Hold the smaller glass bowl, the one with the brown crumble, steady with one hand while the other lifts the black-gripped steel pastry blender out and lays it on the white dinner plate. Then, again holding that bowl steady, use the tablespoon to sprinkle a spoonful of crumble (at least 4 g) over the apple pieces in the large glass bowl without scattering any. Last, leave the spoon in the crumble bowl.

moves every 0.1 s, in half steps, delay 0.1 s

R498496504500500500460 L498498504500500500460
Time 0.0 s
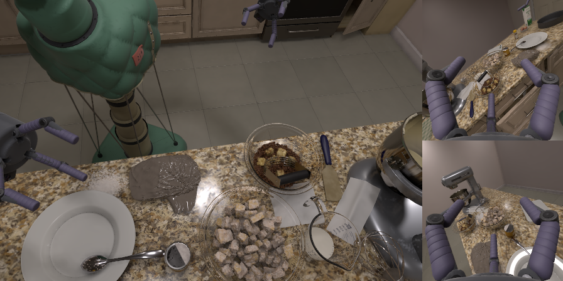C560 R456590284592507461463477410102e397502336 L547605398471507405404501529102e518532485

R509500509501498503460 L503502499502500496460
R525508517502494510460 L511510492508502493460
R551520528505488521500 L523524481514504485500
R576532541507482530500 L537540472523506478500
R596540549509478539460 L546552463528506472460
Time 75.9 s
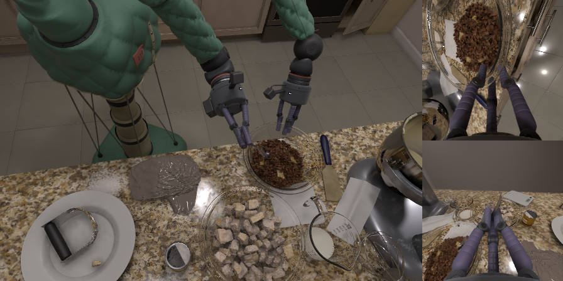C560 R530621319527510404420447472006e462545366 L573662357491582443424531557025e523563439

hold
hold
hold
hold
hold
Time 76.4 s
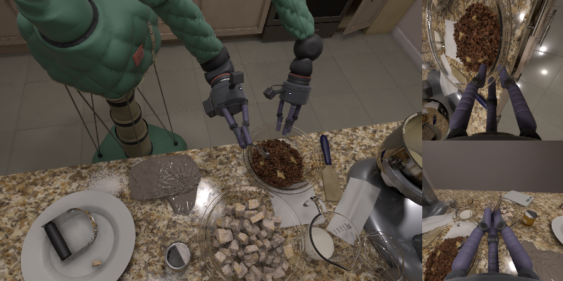C560 R530621319527510404420447472006e462545366 L573662357491582443424531557025e523563439

hold
hold
hold
hold
hold
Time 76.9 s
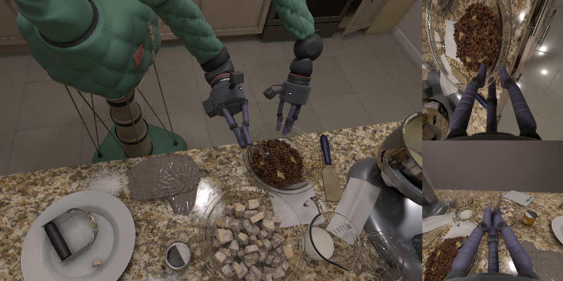C560 R530621319527510404420447472006e462545366 L573662357491582443424531557025e523563439

hold
hold
R498516499498498499500
R498538495496496500500
R498566490493494501500
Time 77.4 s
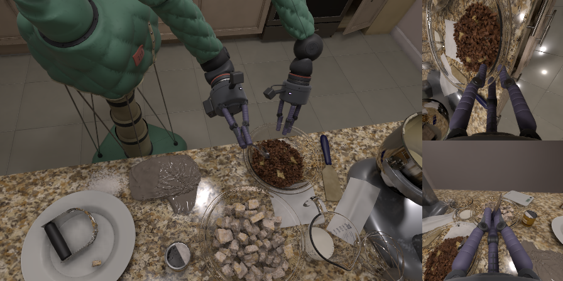C560 R531621319527510404420448472006e462545366 L573662357491582443424531557025e523563439

R502582487493492501500
R503580490
R507572495496494498500
R510558498497496496500
R513550502499498493500
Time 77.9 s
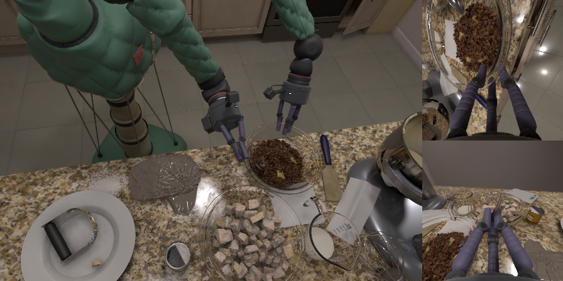C560 R531635317531506405421446471006e466558364 L573662357491582443424531557025e523563439

R515544506502498492500
R514540507504500488500
R514538507506500483500
R512538506507500477500
R512538506507498472500
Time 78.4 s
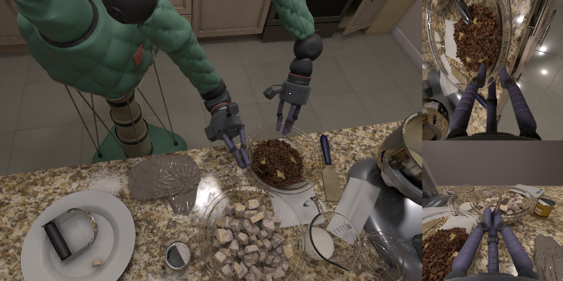C560 R534645317532505405418451470006e470567365 L573662357491582443424531557025e523563439

R512536506508498471500
R514530507509498469500
R514524507509498469500
R512520506509500469500
R508516506510500467500
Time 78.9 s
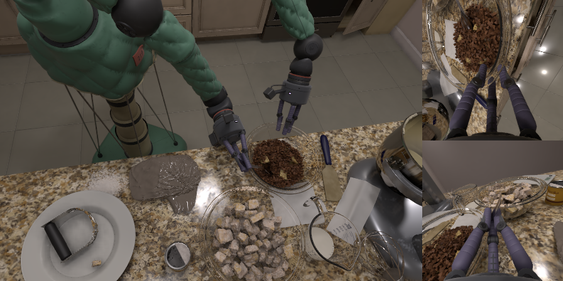C560 R537652318533503406410469468006e471575366 L573662357491582443424531557025e523563439

R501510503509500464500
R493506501510500463500
R487500498509500464500
R483498498509500464500
R483494498509500469500
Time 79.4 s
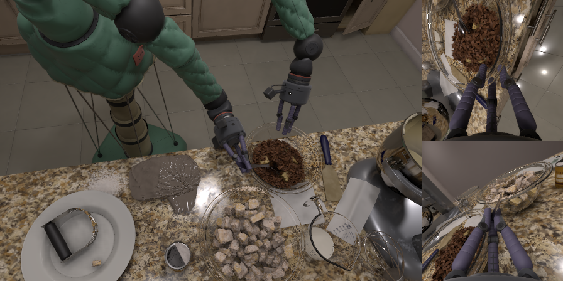C560 R538655318534502406406493466006e471579367 L573662357491582443424531557025e523563439

R485492499508502471500
R487482504508506475500
R486476511508510480500
R484466519510516485500
R484462523512520490500
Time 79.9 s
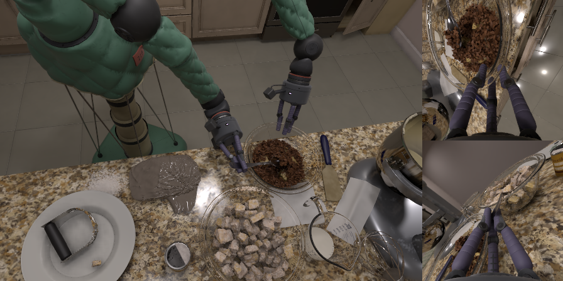C560 R535653318532501405406512468006e470578367 L573662357491582443424531557025e523563439

R485458526511520492500
R487462525510520494500
R491472518
hold
hold
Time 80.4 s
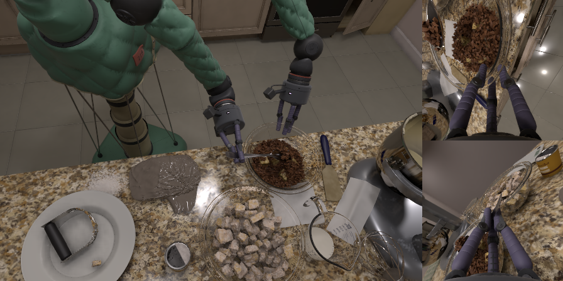C560 R533647322521506402404519481006e471571371 L573662357491582443424531557025e523563439

R497494501
hold
hold
hold
hold
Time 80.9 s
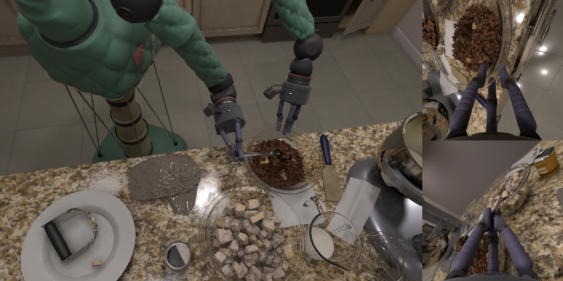C560 R532646323519506402404519482006e471571371 L573662357491582443424531557025e523563439

hold
hold
hold
hold
hold
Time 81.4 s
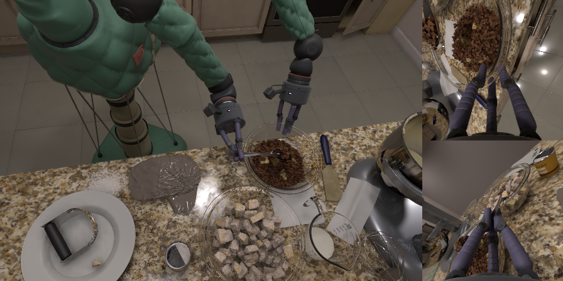C560 R532646323519506402404519482006e471571371 L573662357491582443424531557025e523563439

hold
hold
hold
hold
hold
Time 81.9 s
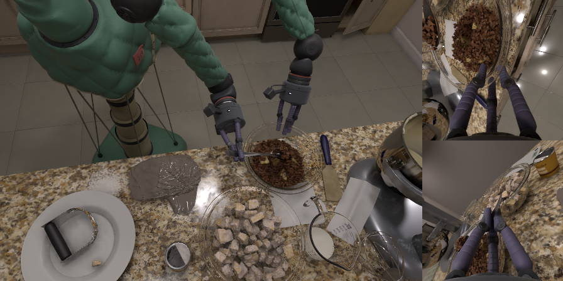C560 R532646323519506402404519482006e471571371 L573662357491582443424531557025e523563439

hold
hold
hold
hold
hold
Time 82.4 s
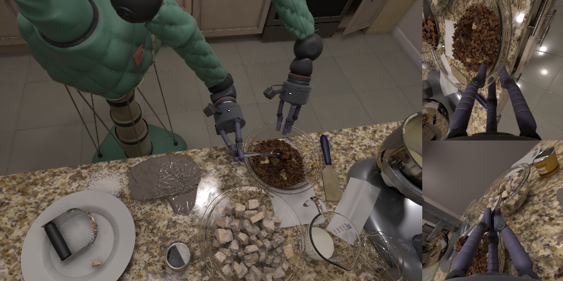C560 R532646323519506402404519482006e471571371 L573662357491582443424531557025e523563439

hold
hold
hold
hold
hold
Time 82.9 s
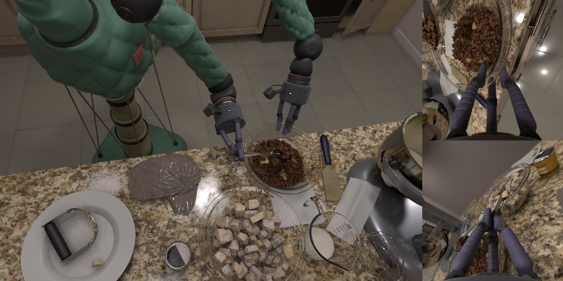C560 R532646323519506402404519482006e471571371 L573662357491582443424531557025e523563439

hold
hold
hold
hold
hold
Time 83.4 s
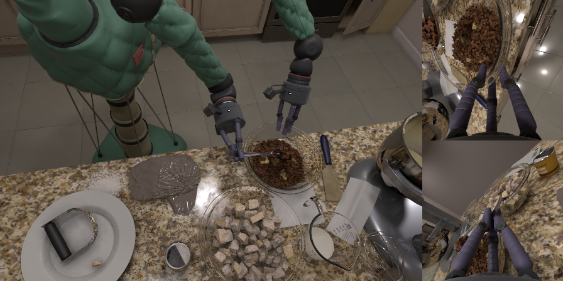C560 R532646323519506402404519482006e471571371 L573662357491582443424531557025e523563439

hold
hold
hold
hold
hold
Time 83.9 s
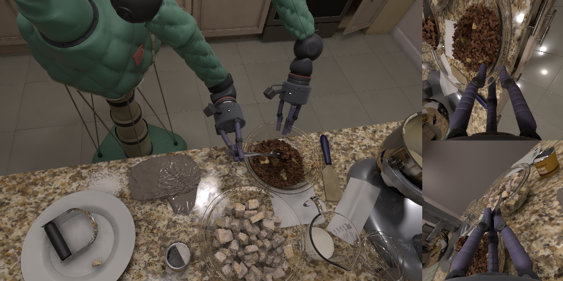C560 R532646323519506402404519482006e471571371 L573662357491582443424531557025e523563439

hold
hold
hold
hold
hold
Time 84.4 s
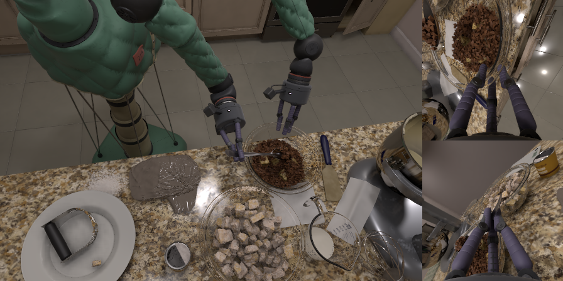C560 R532646323519506402404519482006e471571371 L573662357491582443424531557025e523563439

hold
hold
hold
hold
hold
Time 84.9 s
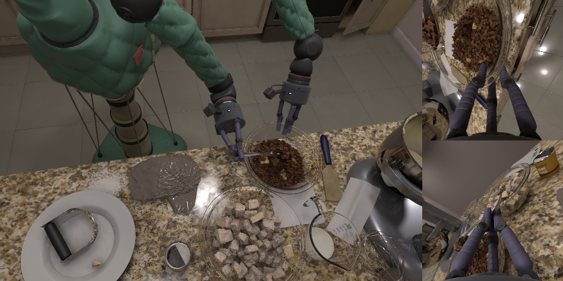C560 R532646323519506402404519482006e471571371 L573662357491582443424531557025e523563439

hold
hold
hold
hold
hold
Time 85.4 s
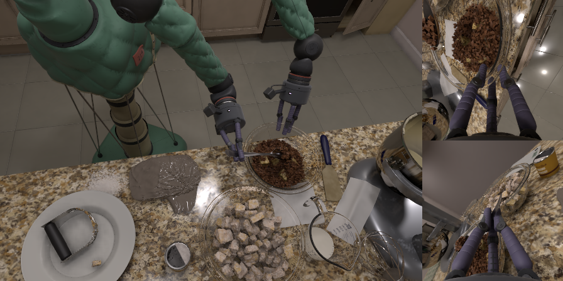C560 R532646323519506402404519482006e471571371 L573662357491582443424531557025e523563439

hold
hold
hold
hold
hold
